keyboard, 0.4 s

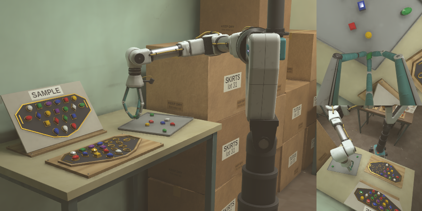R -110 512 1921, 0 100 0, -36 0 -93, 15, tips 0 -15 199, 12 7 199, -12 7 199. Base. Camera 569, 0 23 97, 100 0 0

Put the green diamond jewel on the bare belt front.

> a18 r1 s105 e4 x15
